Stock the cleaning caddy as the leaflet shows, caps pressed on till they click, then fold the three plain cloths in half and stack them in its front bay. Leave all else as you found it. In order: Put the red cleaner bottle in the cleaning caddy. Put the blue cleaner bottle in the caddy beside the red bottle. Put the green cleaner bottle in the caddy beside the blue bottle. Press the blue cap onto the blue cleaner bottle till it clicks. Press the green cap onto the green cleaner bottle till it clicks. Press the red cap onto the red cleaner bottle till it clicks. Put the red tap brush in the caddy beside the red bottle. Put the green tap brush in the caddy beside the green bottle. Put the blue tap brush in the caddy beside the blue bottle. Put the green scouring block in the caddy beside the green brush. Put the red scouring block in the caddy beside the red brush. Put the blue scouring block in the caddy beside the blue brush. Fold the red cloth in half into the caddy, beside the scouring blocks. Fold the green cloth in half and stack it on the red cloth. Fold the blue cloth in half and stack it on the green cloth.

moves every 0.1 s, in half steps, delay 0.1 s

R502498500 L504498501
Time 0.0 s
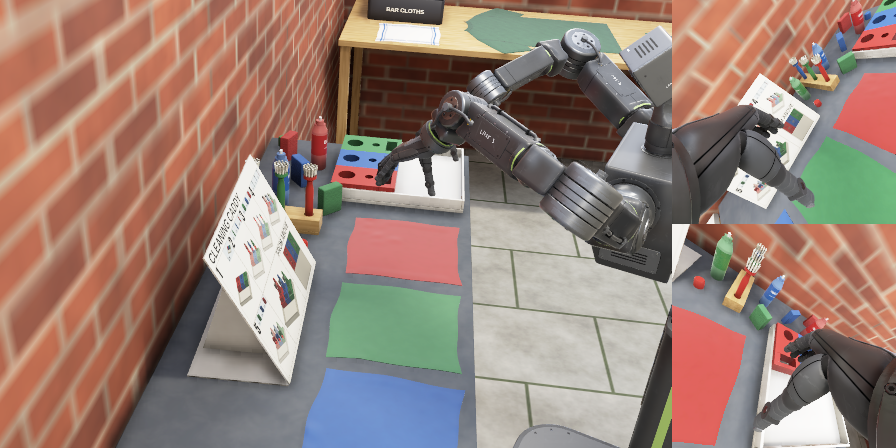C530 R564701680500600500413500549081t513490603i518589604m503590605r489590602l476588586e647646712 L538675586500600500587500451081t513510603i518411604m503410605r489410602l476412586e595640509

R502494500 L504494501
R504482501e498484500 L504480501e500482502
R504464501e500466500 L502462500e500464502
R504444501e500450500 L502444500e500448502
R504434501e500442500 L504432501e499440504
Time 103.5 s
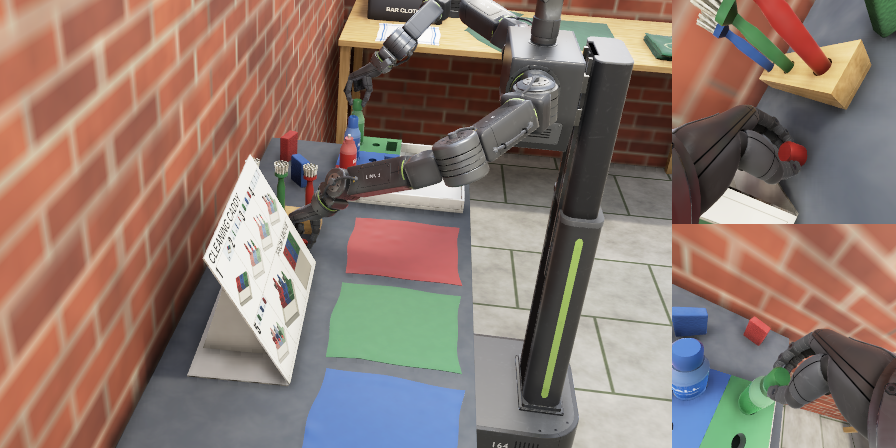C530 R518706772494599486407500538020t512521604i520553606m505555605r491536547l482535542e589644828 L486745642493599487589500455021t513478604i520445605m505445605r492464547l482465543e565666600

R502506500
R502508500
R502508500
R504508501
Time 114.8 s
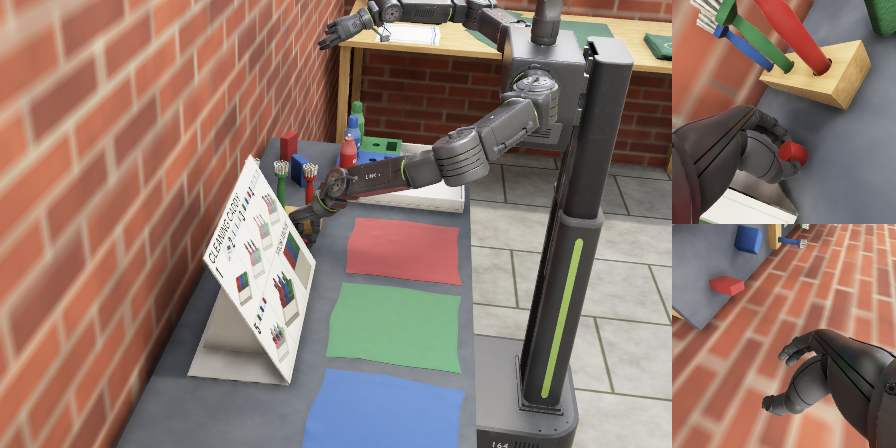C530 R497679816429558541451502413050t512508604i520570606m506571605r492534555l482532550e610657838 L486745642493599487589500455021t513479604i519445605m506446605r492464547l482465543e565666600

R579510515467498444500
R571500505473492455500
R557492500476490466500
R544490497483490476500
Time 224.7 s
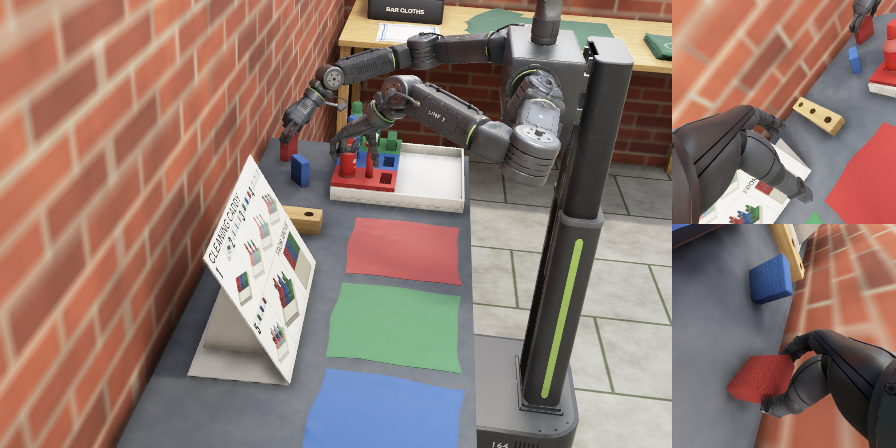C530 R472733769457588519458500409057t512505605i520575605m505575605r492534549l482533544e567678806 L514687639500600500593500462081t512508604i520414605m505414606r491466556l482467550e594656585

R502434500
R503414503e497454514
R502400502
R502396500r499501499l500501500
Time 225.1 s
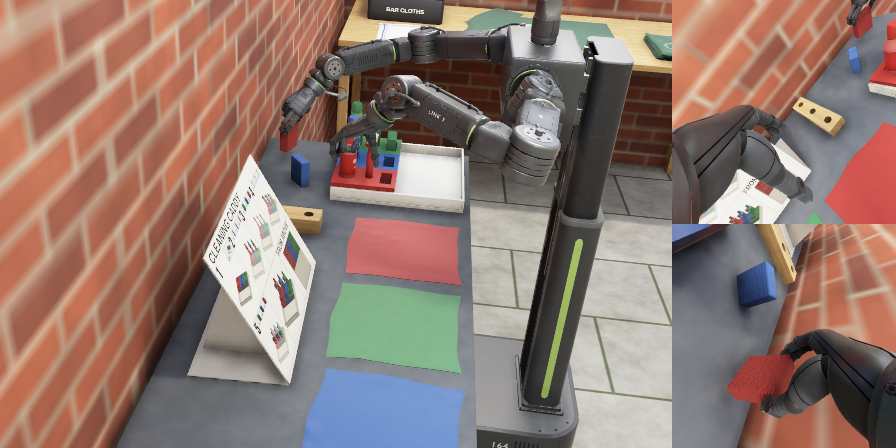C530 R472723769457588520458500409057t512505605i520575605m505575605r492535548l482534543e567674808 L514687639500600500593500462081t512508604i520414605m505414606r491466556l482467550e594656585

R502394500
R502392502
R502392502
R502392500e496450499
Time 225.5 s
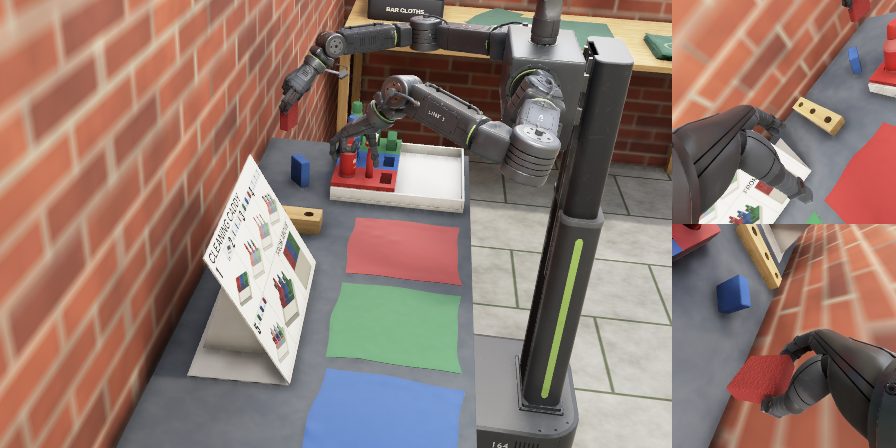C530 R472707769457588520458500409057t512505605i520575605m505575605r491535547l482535543e567666810 L514687639500600500593500462081t512508604i520414605m505414606r491466556l482467550e594656585

R504392499e494450499
R509394494e498448498
R526404485500496500500e505452505
R543416472500494500500
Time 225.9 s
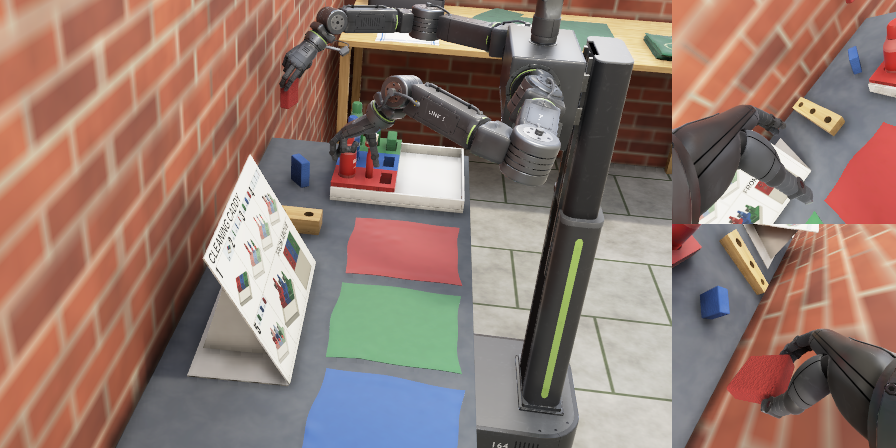C530 R472691768457588520458500409057t512505605i520575605m505575605r491535547l482535543e567658810 L514687639500600500593500462081t512508604i520414605m505414606r491466556l482467550e594656585

R562438460500492500500
R576462451500490500500
R583480444498488498500
R588492443498488498500
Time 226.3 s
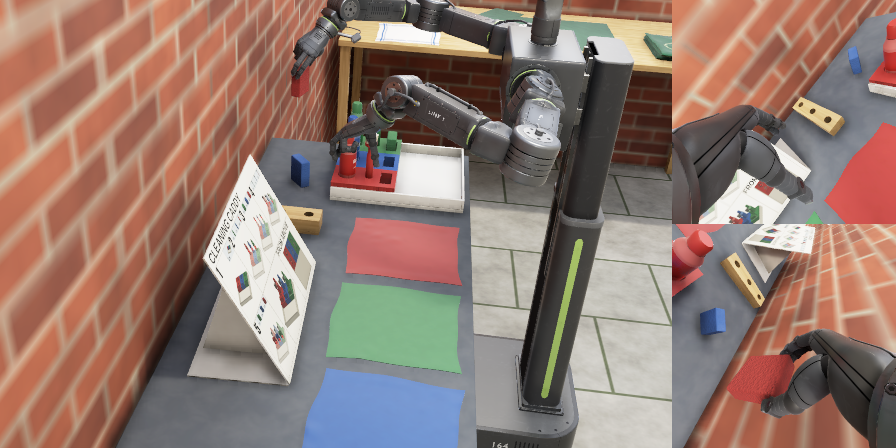C530 R481681762456588518462500407057t512505605i520575605m505575605r491535547l482535543e570652813 L514687639500600500593500462081t512508604i520414605m505414606r491466556l482467550e594656585

R588496441498488498500
R589500439500488500500
R591500439500488500500e517490516
R591500439500488500500
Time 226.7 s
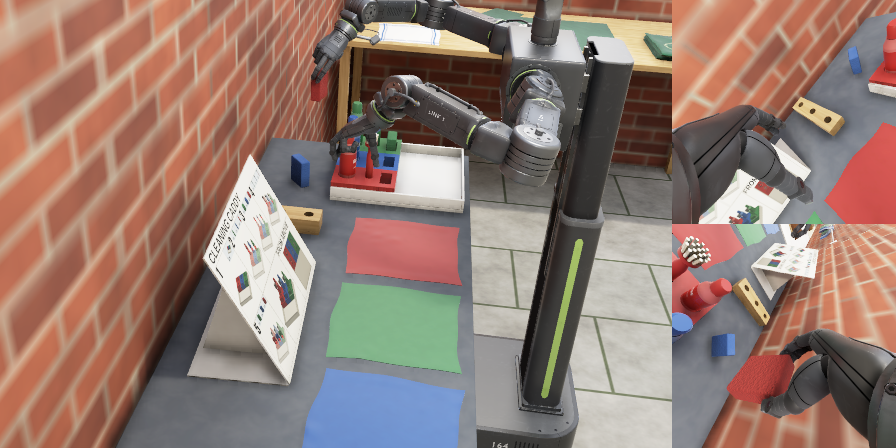C530 R494680752455588515468500405057t512505605i520575605m505575605r491535547l482535543e574652817 L514687639500600500593500462081t512508604i520414605m505414606r491466556l482467550e594656585

R591500439498490498500
R591500439498490498500
R591500439500488498500
R591500439500488498500
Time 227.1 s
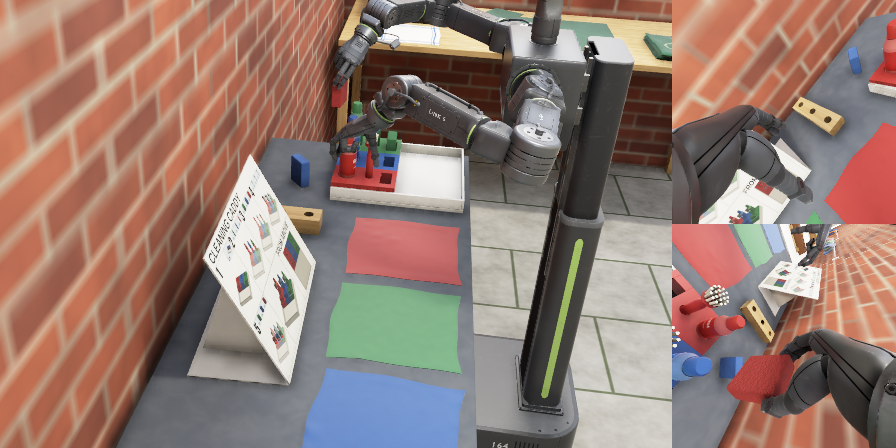C530 R508680743454588513474500404057t512505605i520575605m505575605r491535547l482535543e576650819 L514687639500600500593500462081t512508604i520414605m505414606r491466556l482467550e594656585

R589500439500488498500
R589498439498488498500e495484493
R588498441498488500500e492484488
R590498441500488500500
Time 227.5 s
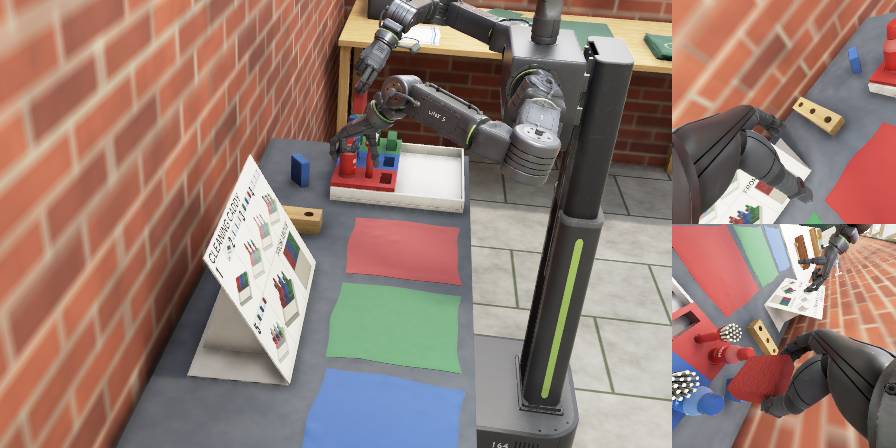C530 R522680733454588510480500402057t512505605i520575605m505575605r491535547l482535543e576649819 L514687639500600500593500462081t512508604i520414605m505414606r491466556l482467550e594656585

R590500441500488500500
R588502441500488498500
R584514442498488498500
R577530447498490500500
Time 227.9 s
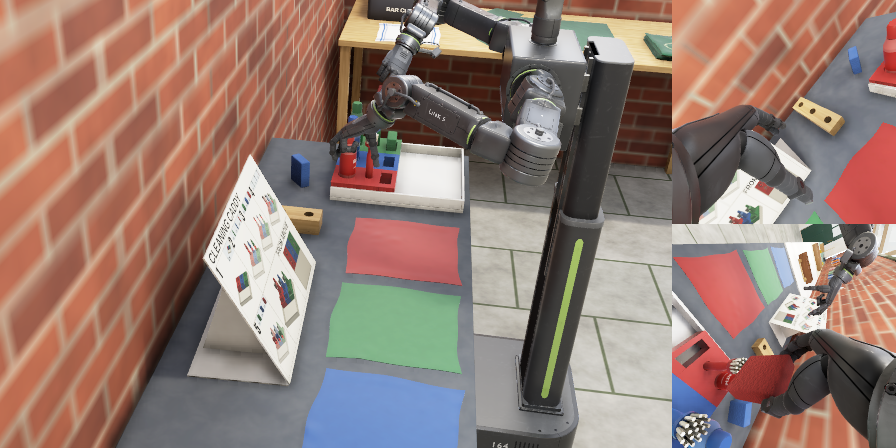C530 R535680724453588507486500401057t512505605i520575605m505575605r491535547l482535543e574646817 L514687639500600500593500462081t512508604i520414605m505414606r491466556l482467550e594656585

R558556459
R537578471500496500500
R518594483
R506602491e487560493
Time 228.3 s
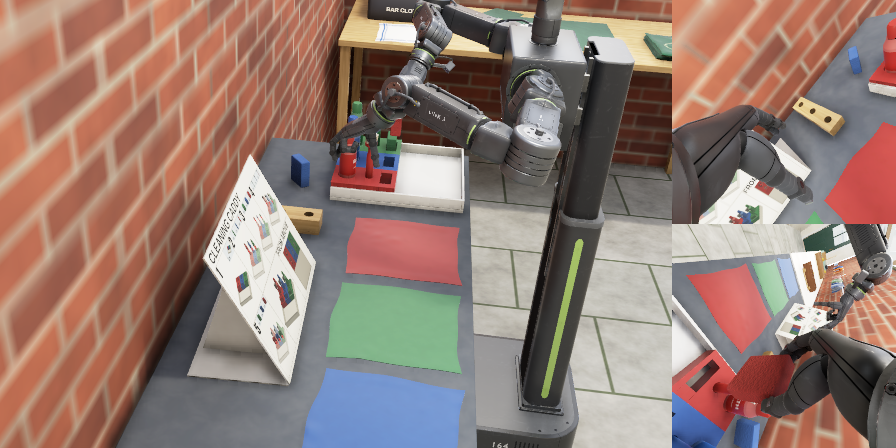C530 R543689717453588505489500401057t512505605i520575605m505575605r491535547l482535543e570649813 L514687639500600500593500462081t512508604i520414605m505414606r491466556l482467550e594656585

R498604498
R494602501
R487596501
R483586503
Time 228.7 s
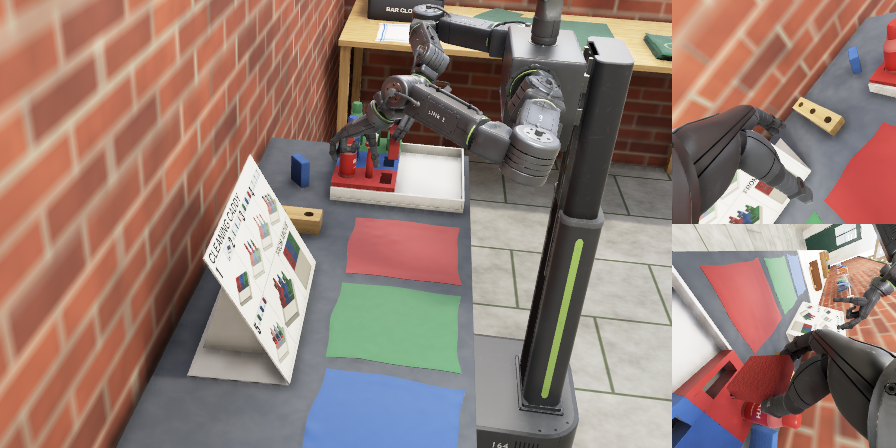C530 R543705716453588505490500401057t512505605i520575605m505575605r491535547l482535543e568659811 L514687639500600500593500462081t512508604i520414605m505414606r491466556l482467550e594656585

R485570503
R489552504
R493532505
R497516503
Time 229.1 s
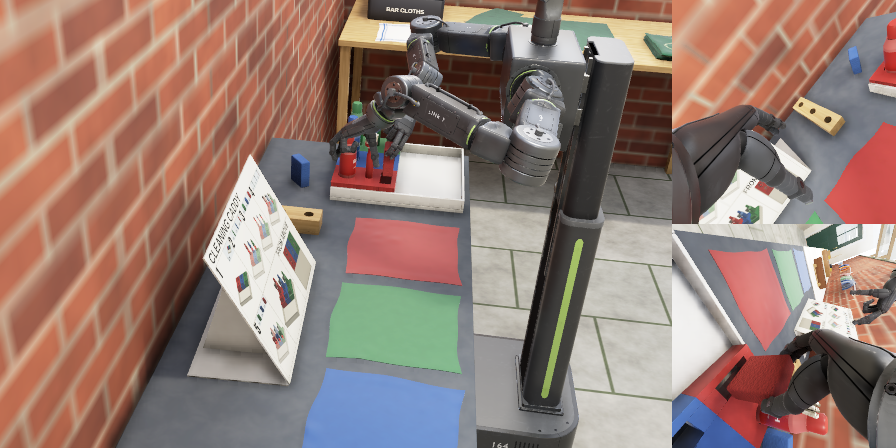C530 R540716716453588505490500401057t512505605i520575605m505575605r491535547l482535543e568668811 L514687639500600500593500462081t512508604i520414605m505414606r491466556l482467550e594656585

hold
hold
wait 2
R504502501
R502508500500502502500
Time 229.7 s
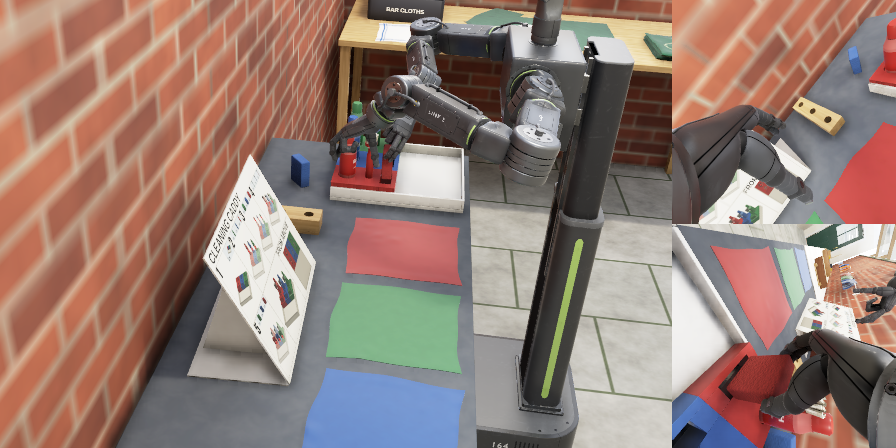C530 R540718717453588505490500401057t512505605i520575605m505575605r491535547l482535543e569669811 L514687639500600500593500462081t512508604i520414605m505414606r491466556l482467550e594656585

R502512500500504502500
R502512500
R502510500500502502500
R502510500
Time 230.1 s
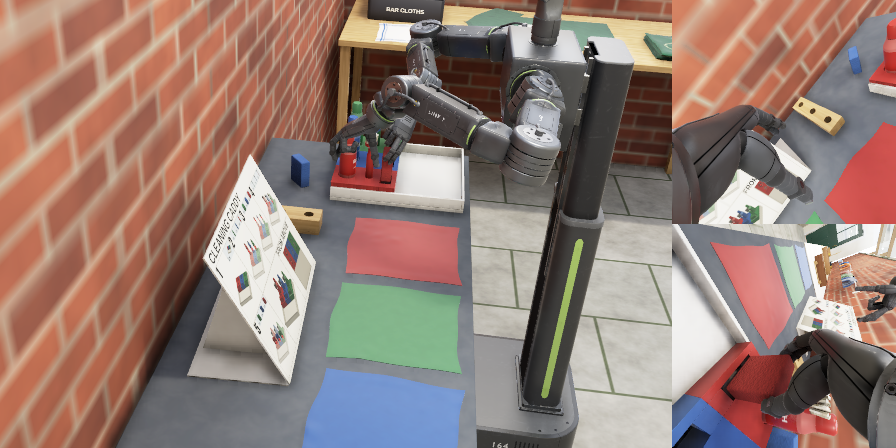C530 R540719716453588506488500401057t512505605i520575605m505575605r491535547l482535543e569671811 L514687639500600500593500462081t512508604i520414605m505414606r491466556l482467550e594656585

R502512502t499516499i499493500m501492499r500501499
R502514502
R502516502
R502516502
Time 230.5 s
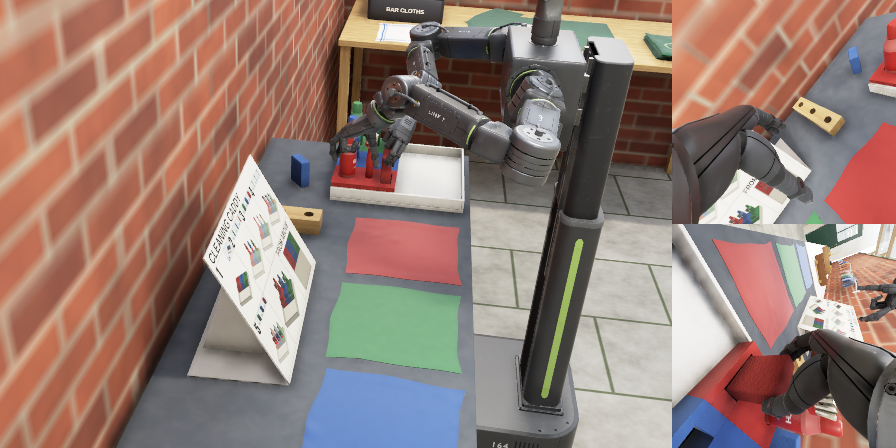C530 R539721716452588506488500401057t511505604i520575605m506575605r491536547l482535543e569672811 L514687639500600500593500462081t512508604i520414605m505414606r491466556l482467550e594656585

R504516501
R504514501t502516499
R504514501
R502514502
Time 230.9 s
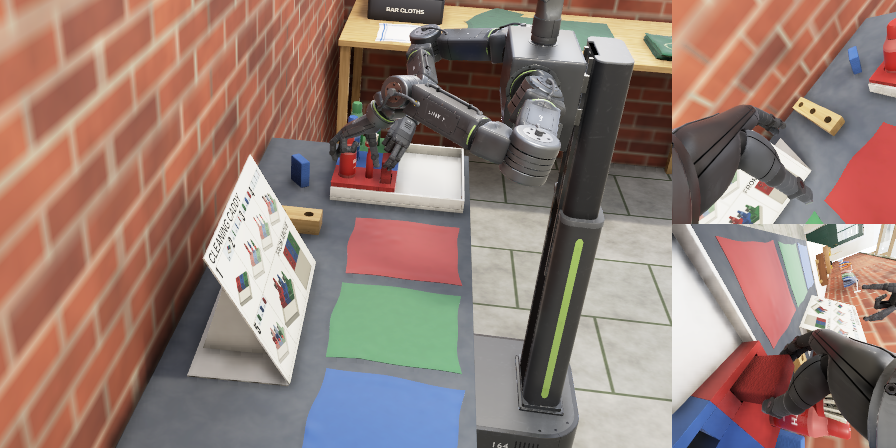C530 R539724716452588506488500401057t511505604i520575605m506575605r491536547l482535543e569674810 L514687639500600500593500462081t512508604i520414605m505414606r491466556l482467550e594656585

R502514502
R502514502
R502514500
R504516501
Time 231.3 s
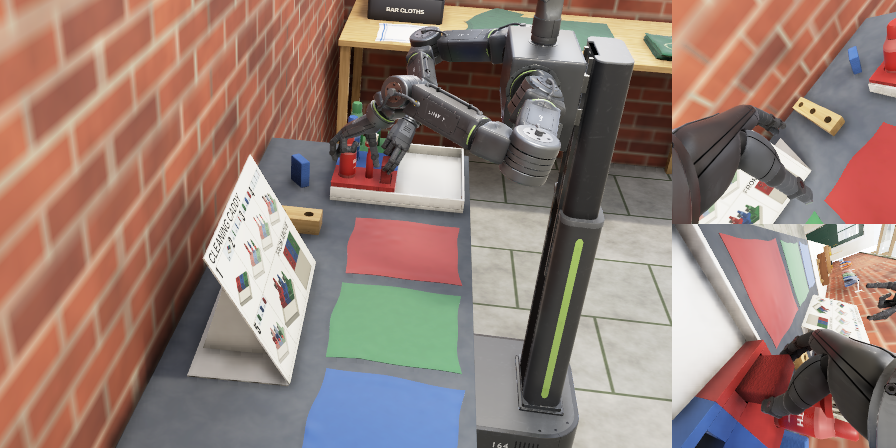C530 R539726716452588506488500401057t512505604i520575605m506575605r491536547l482535543e570676810 L514687639500600500593500462081t512508604i520414605m505414606r491466556l482467550e594656585

R504516501
R502516502
R502514502
R502512502
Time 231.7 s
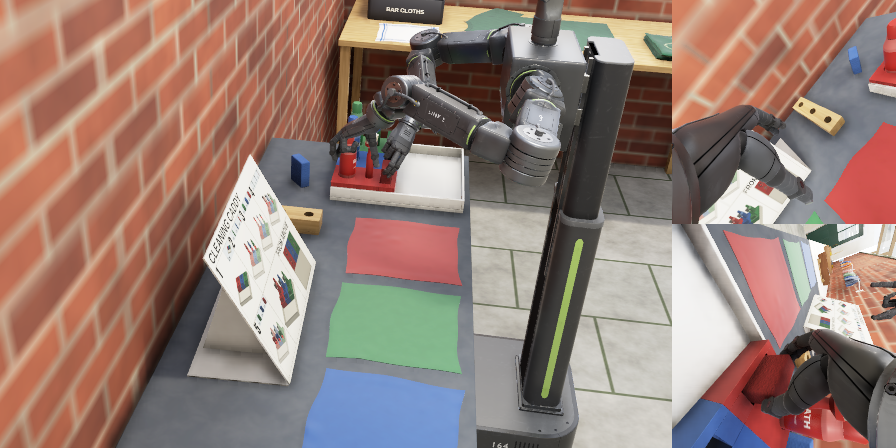C530 R539729716452588506488500401057t512505604i520575605m506575605r491536547l482535543e570678810 L514687639500600500593500462081t512508604i520414605m505414606r491466556l482467550e594656585

hold
hold
hold
Rt502513500i500494501m499493500
Rt501506500i500497500m500497500
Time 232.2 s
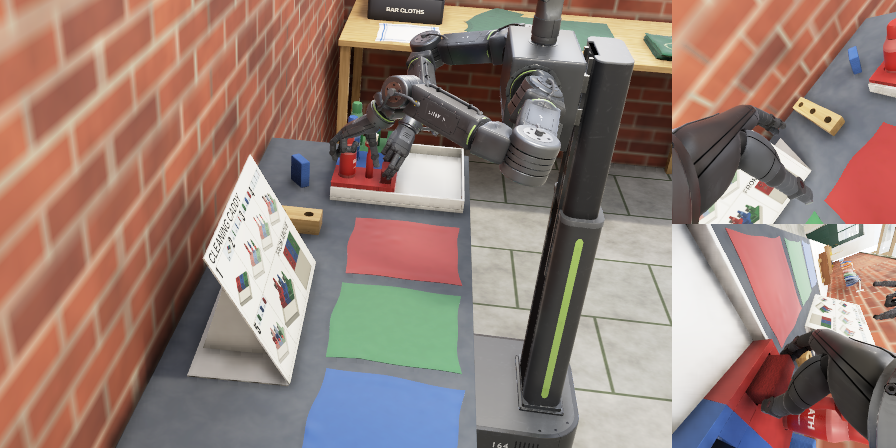C530 R539730716452588506488500401057t512505604i520575605m506575605r491536547l482535543e571679810 L514687639500600500593500462081t512508604i520414605m505414606r491466556l482467550e594656585

Rt500499500i500501500m500501500
hold
Rt500498500i500502500m500502500
Rt500498500i500502500m500502500
Rt500495500i500504500m500505500r500500501
R502500500t500490500i500509500m500509500l500499503
Ri500506500r500498505
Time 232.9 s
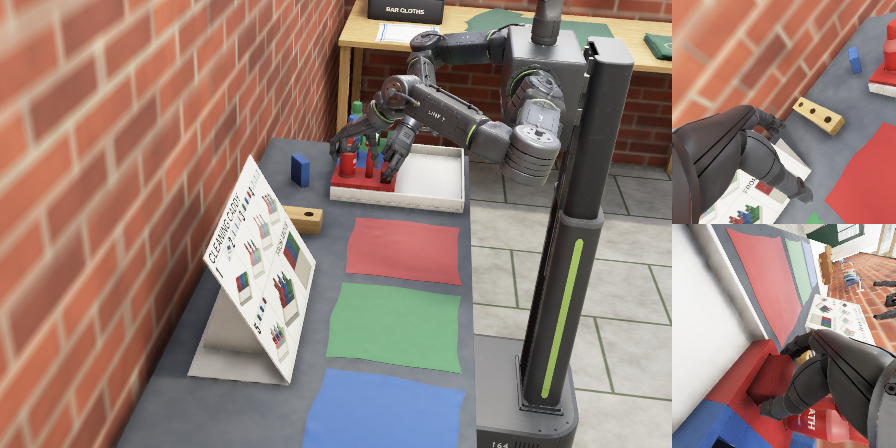C530 R539730716452588506488500401065t512501604i520578605m506579605r491536547l482535543e571679810 L514687639500600500593500462081t512508604i520414605m505414606r491466556l482467550e594656585

Rt501494499i500505499r500499503l501498505
Ri500501500r500498505
Ri500502500r500499504l501499503
Rt500499500r500499504
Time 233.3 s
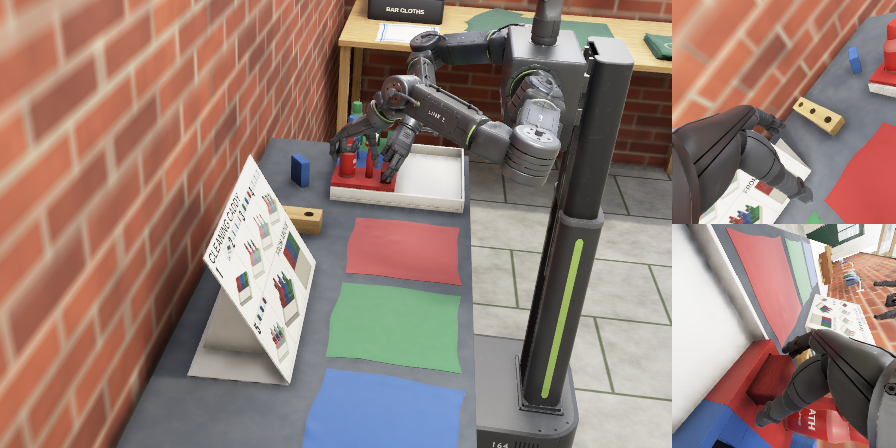C530 R539731716452588506488500401081t512493604i520586605m506586605r491535551l482533548e570679810 L514687639500600500593500462081t512508604i520414605m505414606r491466556l482467550e594656585

Rr500500502l500500501
Rr500500501l500500501
hold
hold
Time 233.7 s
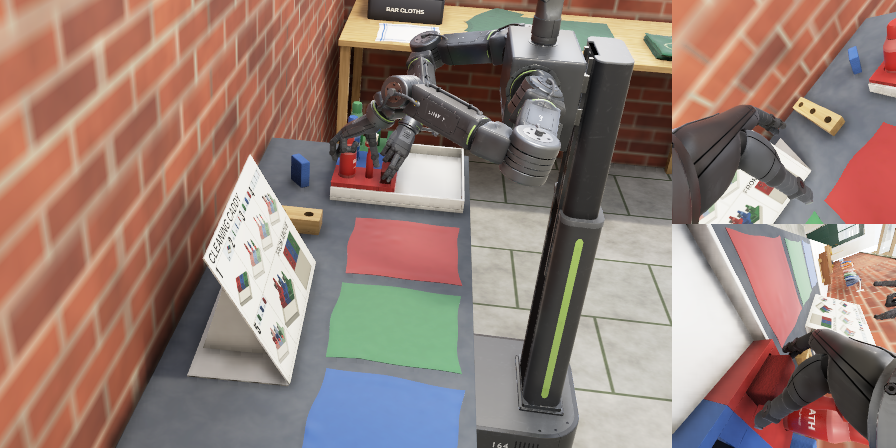C530 R539731716452588506488500401081t512492604i520587605m506586605r491534555l482533550e570679810 L514687639500600500593500462081t512508604i520414605m505414606r491466556l482467550e594656585

R506482501
R510464500
R516438501e491456504
R518420500
R514408501
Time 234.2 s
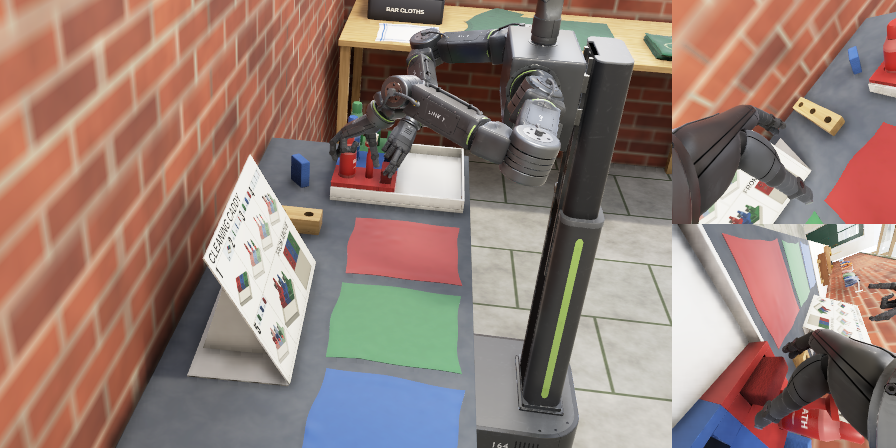C530 R540726716452588506488500401081t512492604i520587605m506586605r491534555l482533550e570676810 L514687639500600500593500462081t512508604i520414605m505414606r491466556l482467550e594656585

R510402500
R506400501
R506398501
R503398503
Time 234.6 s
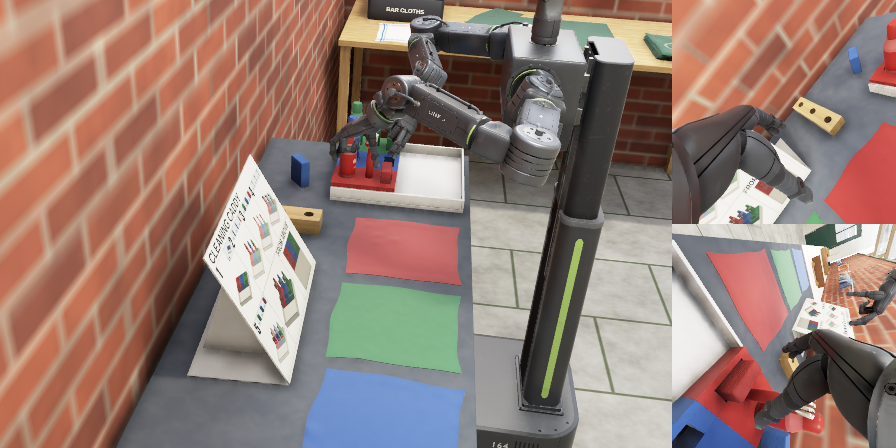C530 R542712716452588506488500401081t512492604i520587605m506586605r491534555l482533550e568666811 L514687639500600500593500462081t512508604i520414605m505414606r491466556l482467550e594656585

R502400502
R489408506500496500500
R474420509500492500500
R458440514500486500500e514456513
